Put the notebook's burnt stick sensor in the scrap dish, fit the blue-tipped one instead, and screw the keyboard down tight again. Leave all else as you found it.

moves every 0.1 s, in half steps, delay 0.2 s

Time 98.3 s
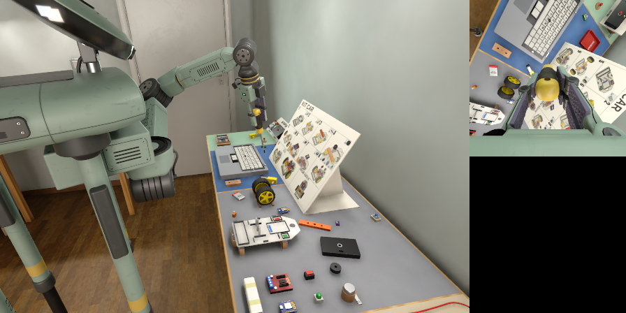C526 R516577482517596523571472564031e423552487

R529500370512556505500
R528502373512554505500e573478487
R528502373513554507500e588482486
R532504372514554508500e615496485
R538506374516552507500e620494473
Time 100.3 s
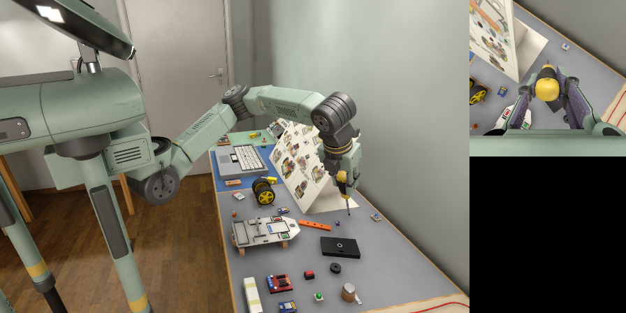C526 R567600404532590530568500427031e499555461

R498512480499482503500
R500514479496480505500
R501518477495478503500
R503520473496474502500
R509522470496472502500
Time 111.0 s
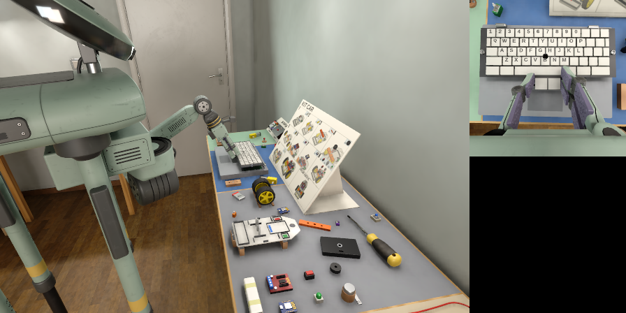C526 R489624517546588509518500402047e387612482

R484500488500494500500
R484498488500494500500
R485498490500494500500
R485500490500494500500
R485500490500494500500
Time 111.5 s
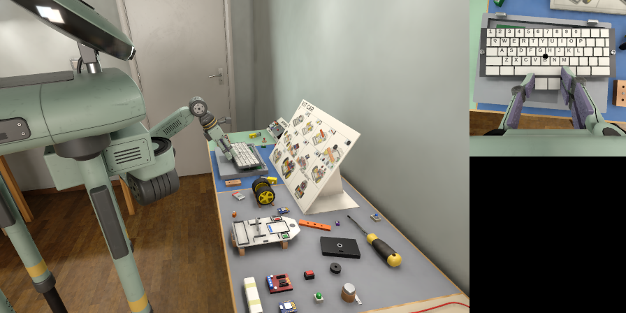C526 R485624514545588511524500403047e383613479

R485500490500496500500
R487500489500496500500
R484500488500494500500
R484498488500494500500
R485498490500494500500
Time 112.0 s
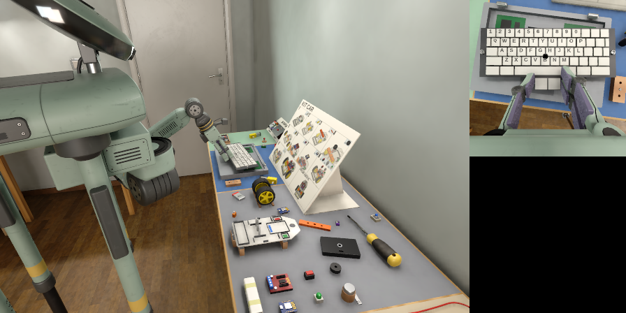C526 R481624512545588514529500404047e380614476

R485500490500494500500
R485500490499494498500
R485500490499494498500
R485500490500494500500
R486500487500494500500
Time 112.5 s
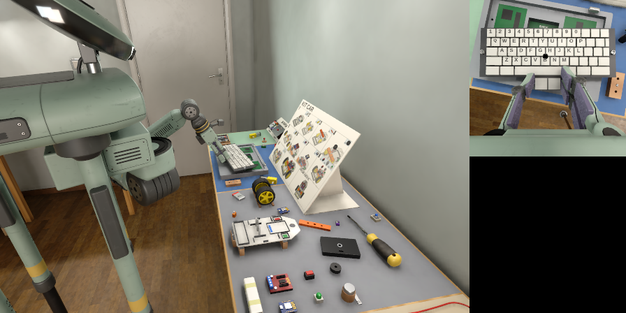C526 R477624509544588516534500406047e376615472

R484498488500494500500
R485498490500496500500
R485500490500496500500
R485500490500494500500
R485500490500494500500e493508488
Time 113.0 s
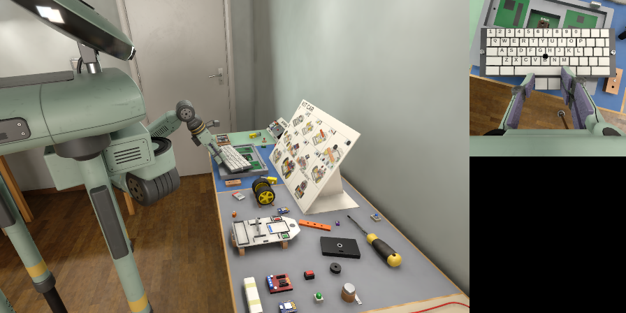C526 R473624506543588519539500408047e373616469

R485500490498494501500
R484500488500494500500
R485500490500494500500
R488504491500494500500
R492514493
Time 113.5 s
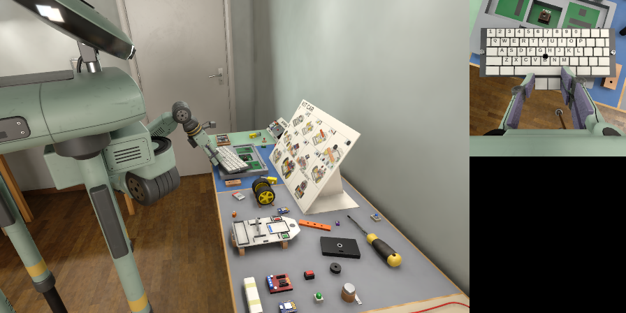C526 R469624503542589521544500410047e371617466

R495524496
R499520498
R500512500
hold
R500502500500500500512
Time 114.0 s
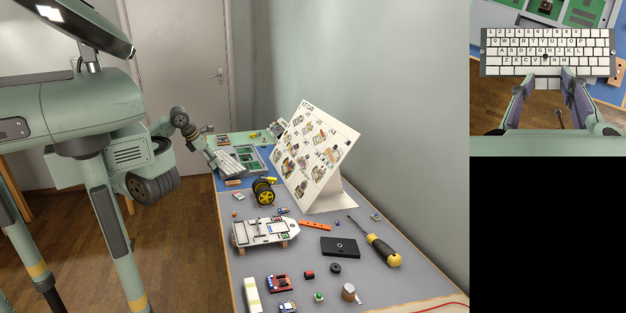C526 R467628501541589522547500412047e369620462

hold
hold
hold
hold
hold
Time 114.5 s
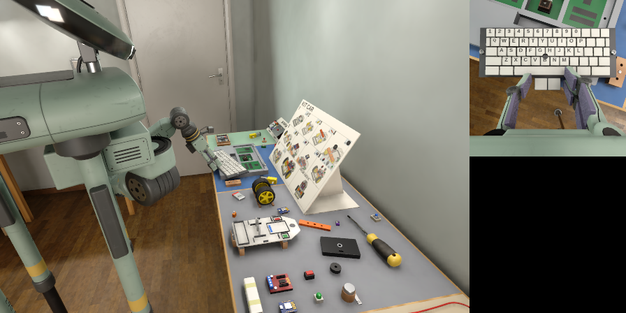C526 R467629501541589522547500411060e369621462

R497468499
R500440500499500503476
R517444511498506508500
R540466523494510515500
R560486533493514520500
R570496539491518525500e571404575
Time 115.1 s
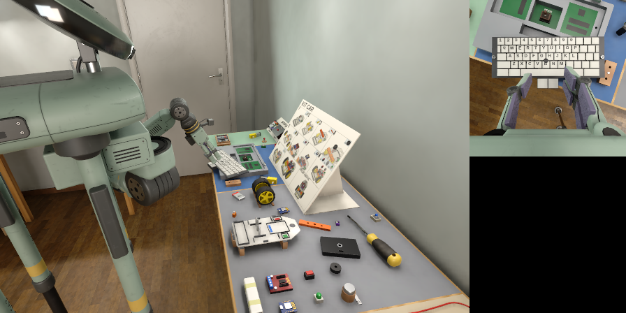C526 R468620502539590521545501411055e371612468

R572502540492518527500e582406569
R573500542492518527500e597420563
R573502542491520525500e601422551
R574502544491520525500e608426543
R570504539493518524500e607438532
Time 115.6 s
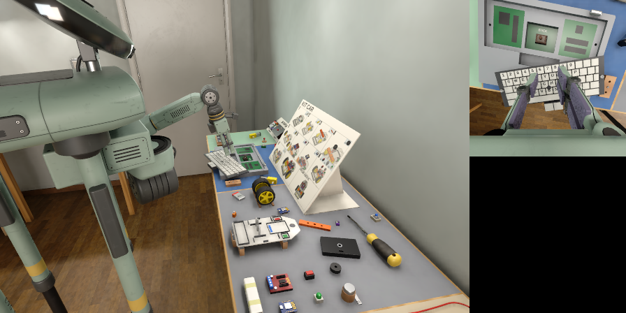C526 R486618512520598508531502405035e392590487

R561514535495514521500e597450522
R538530523498508513500e559476511
R516542512498504505500
R502532504
hold
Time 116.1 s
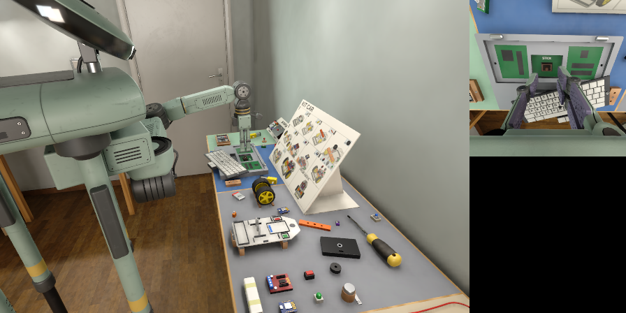C526 R503621521500600500517500401035e418575495

hold
R500502500
hold
hold
R500514500
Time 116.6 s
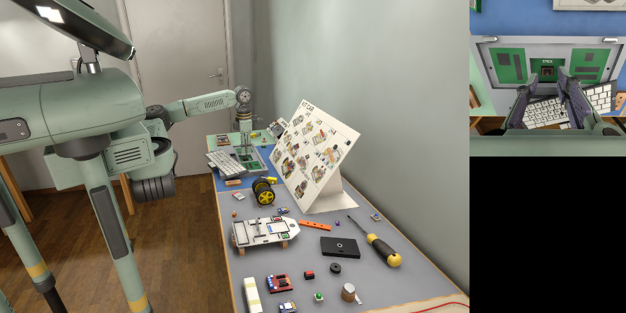C526 R503625522500600500516500401035e418577495

R498528501
R498532501
R500526500
R500520500
R500518500
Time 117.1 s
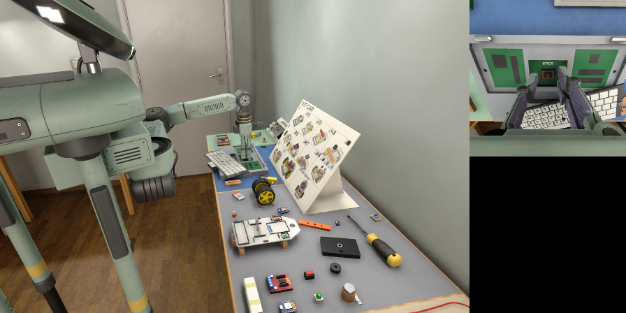C526 R503630522500600500516500401035e417580495

hold
R500504500
R500500500500502500479
hold
R500500500500500500500
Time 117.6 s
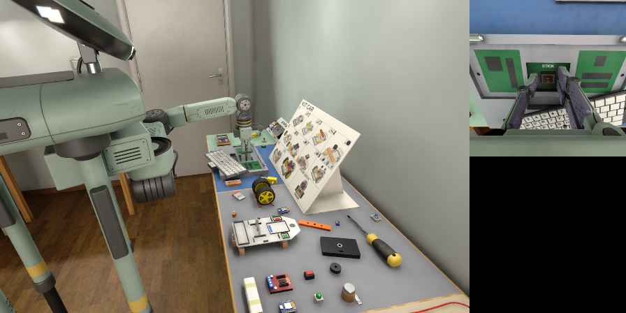C526 R503633522500600500516500401035e417581496

hold
R500502500
hold
hold
hold
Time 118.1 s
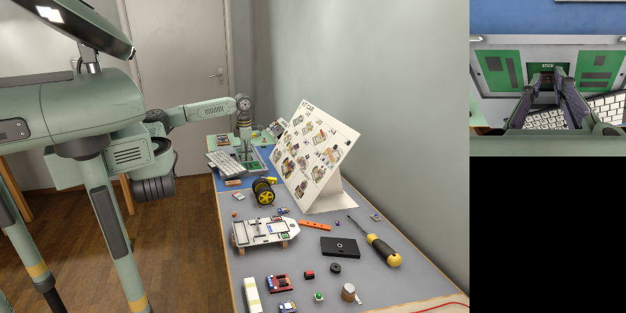C526 R503633522500600500516500401024e417581496

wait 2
R500490500
R501474502
R505450504502500499500
R513434511502500495500
R539438533502500487500
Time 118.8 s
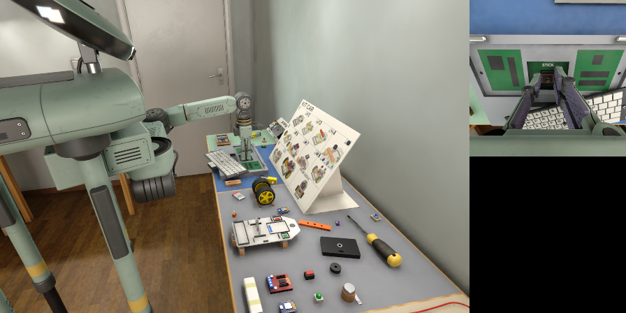C526 R503631522500600500516500401023e417580495

R567456555504500477500
R583472564504500475500
R588476564503500473500
R591478553504500475500
R593482545504500477500
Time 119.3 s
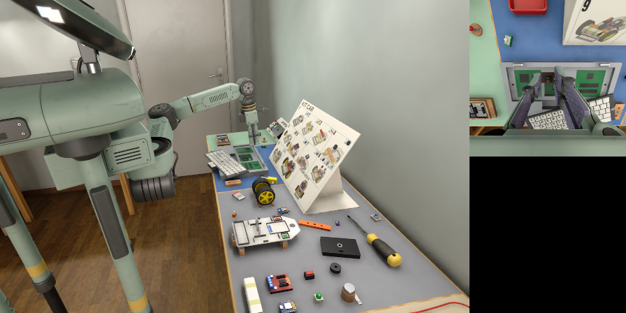C526 R515617532514599501515499401023e426577496

R601486538501500481500
R600492532499500482500
R591502525498500485500
R574514518500500488500
R552538512501500493500
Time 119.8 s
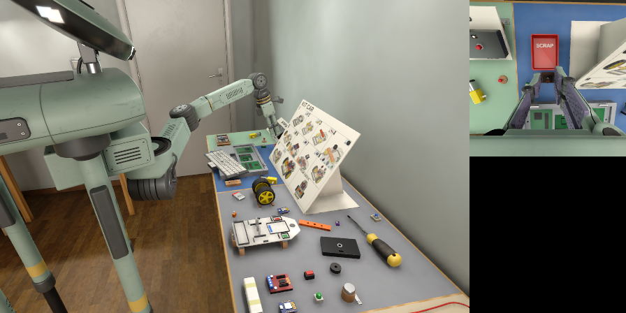C526 R541612544532595501515496401023e447578496

R528554505
R510540501501498497500
R501516502
hold
R500500500
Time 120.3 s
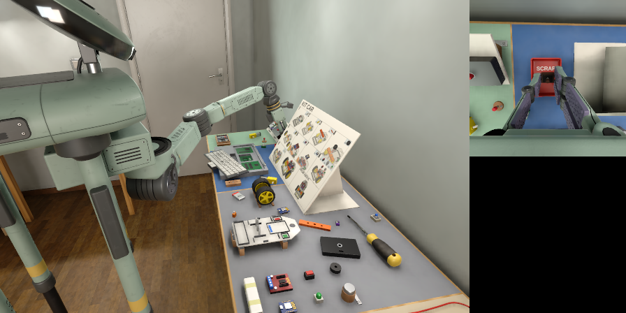C526 R552621546537593501515495401023e457583495

R502504499
R500520500
R498538501
R499542503
R501536502
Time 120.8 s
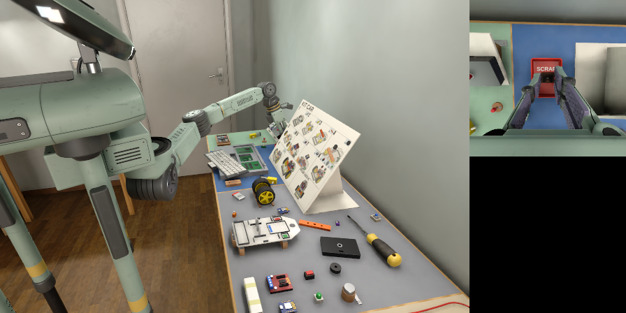C526 R552623546537593501515495401023e456584496

R500528500
R500522500
R500512500
R500504500500500500510
R498500501500500500508
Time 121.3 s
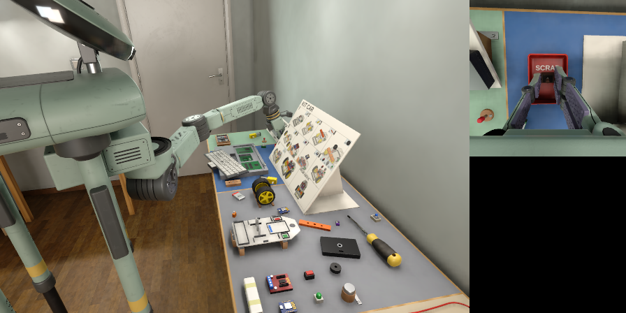C526 R552632547537593501515495401023e455589496

hold
hold
hold
hold
R495458498
R485420497500500500507
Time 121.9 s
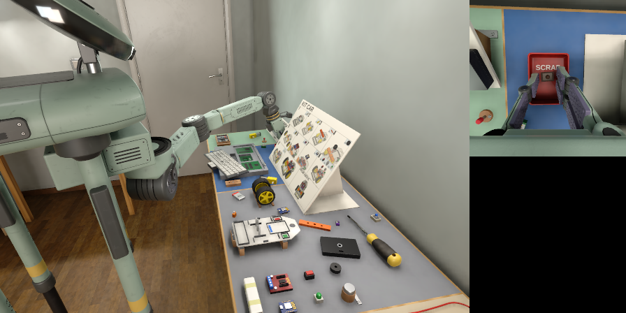C526 R552632547537593501515495401031e455589496

R455410493503502501500
R429436487507506501500
R404456475513510502500
R393468459516514505500
R402476433522522506500e377494492
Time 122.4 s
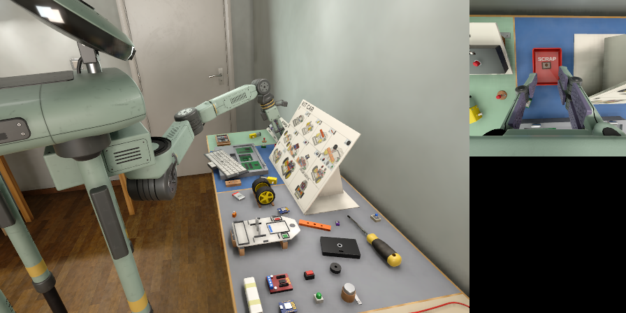C526 R543617545537593503513498401038e446581497

R419484412525528509500
R437490393529536511500
R455492385530542513500
R479492375530550513500
R499496375526554513500
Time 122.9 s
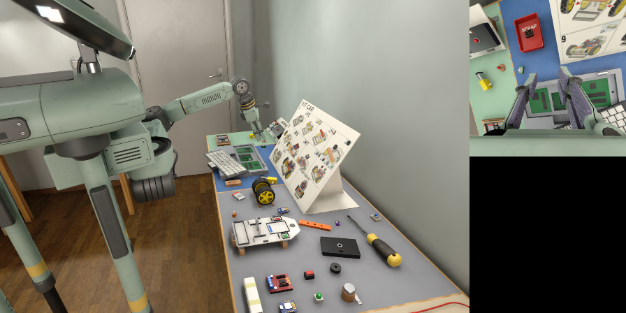C526 R520610527534593516492520402038e415578495

R515498370521560513500
R526498369521564513500
R530498364521566513500
R533498365520566512500
R533498370518564513500
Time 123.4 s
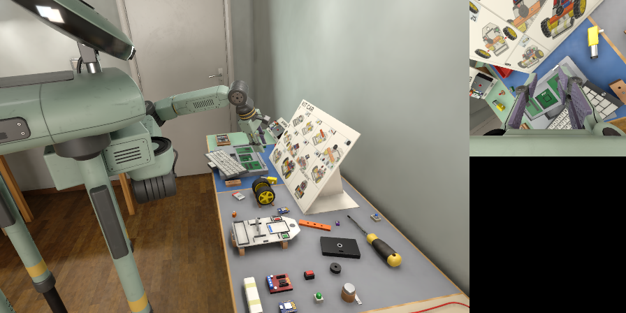C526 R520609493534591522444539427038e412572492

R533500370518566513500
R533500370517566511500
R537500368517566511500
R539500369517566511500
R542502374517566511500
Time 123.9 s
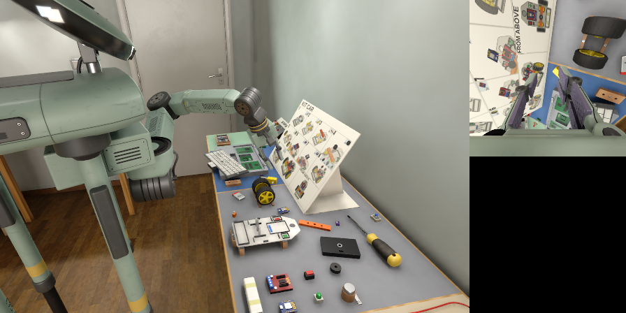C526 R528608458536591519410540480038e430565493

R551504378517568511500e638508481
R559506383520568512500e646522474
R569510389520570512500e640510455
R575510399522568511500
R584510417520564512500
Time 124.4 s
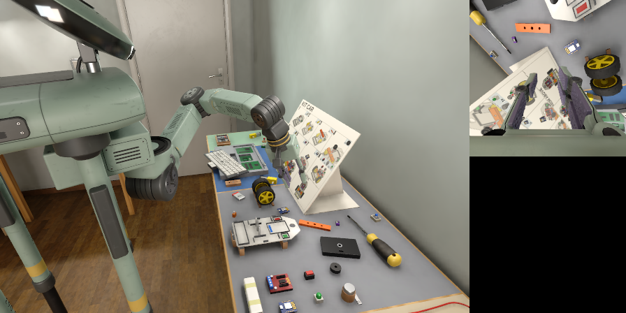C526 R541609425536592513414527543038e464562488

R593514437520558512500
R602520465517550514500
R606520485517542514500
R607522503514536513500
R606522514510530510500
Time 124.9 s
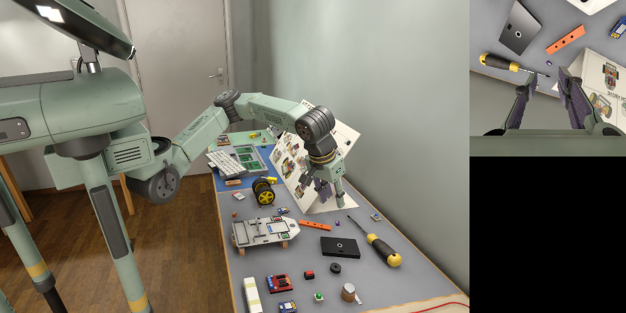C526 R564613404530595511450506586038e493561471

R603524525508522510500
R595526532504514507500
R576534534502508504500
R554542532501504502500
R526530522
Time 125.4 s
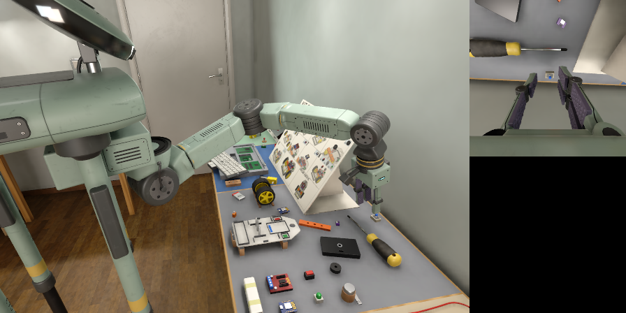C526 R591619407522597513474493596038e508568456

R509510511
hold
hold
hold
hold
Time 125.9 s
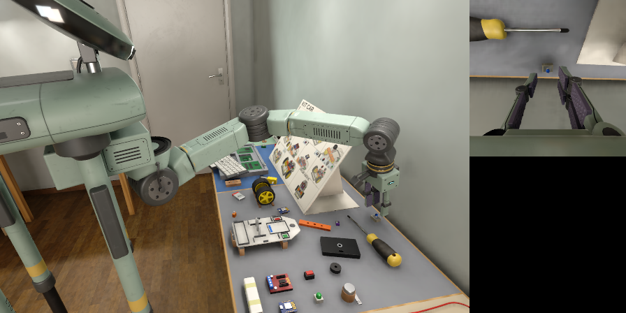C526 R598625411521597513476492597038e511572454

R502524504500502500500
R503546505500504500500
R502548504500504500500
R500534500
R500518500
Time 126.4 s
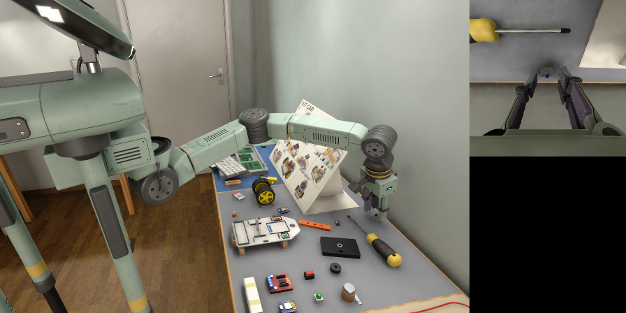C526 R598631412522597513477492597038e511574455

hold
hold
R501502502500500500476
hold
hold
hold
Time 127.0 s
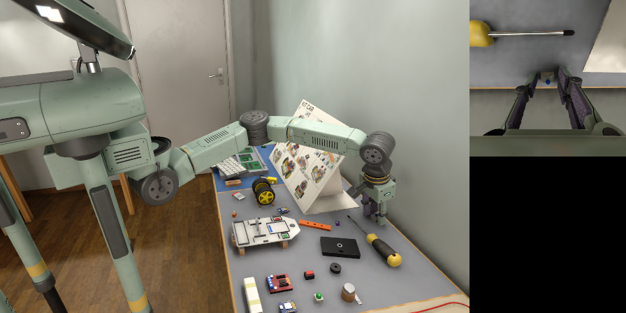C526 R598634412522597512478492597038e511576456

hold
hold
hold
hold
hold
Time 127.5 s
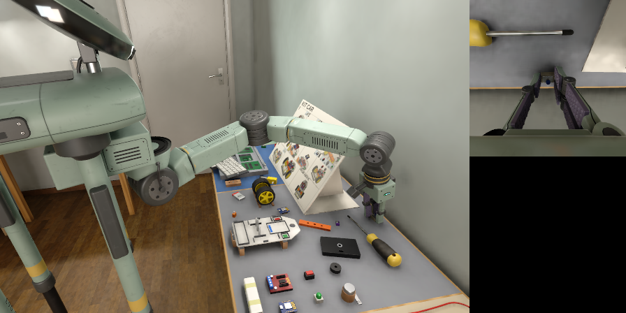C526 R598634412522597513478492597024e511576456

hold
R494468494
R482438487499498498500
R455428481500492496500
R429442475498484492500e468464529
R407452472494476489500e457468542
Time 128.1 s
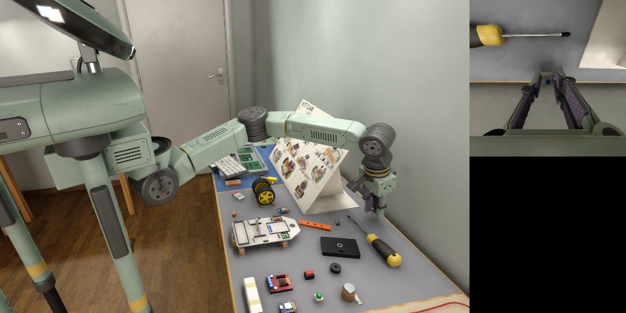C526 R596626410523597513477493597023e510573456

R393460477491470489500
R381464488486458487500
R375470501482448487500
R382476522477442488500
R391480542477436488500
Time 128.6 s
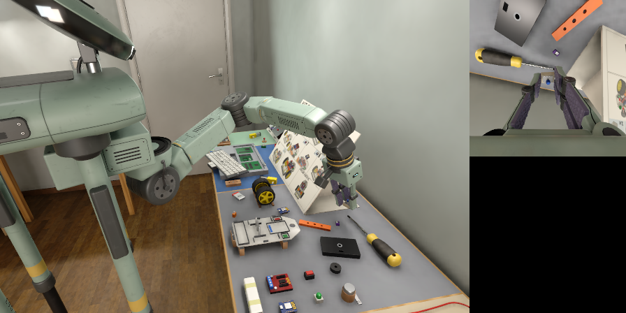C526 R568614405531594513450505586023e497563467

R399484569475432488500
R411488590476432490500e383512569
R420492608476428490500
R429494615477428492500
R438496619481430495500
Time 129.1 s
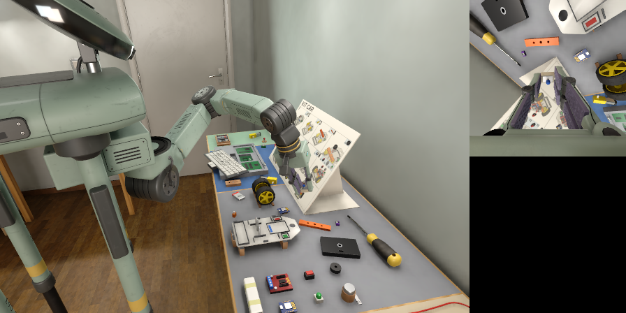C526 R542609422535593513413527541023e471560485

R442498626482428496500
R448500629486426499500
R452504629487426501500
R455506630488426502500
R458506626486428503500
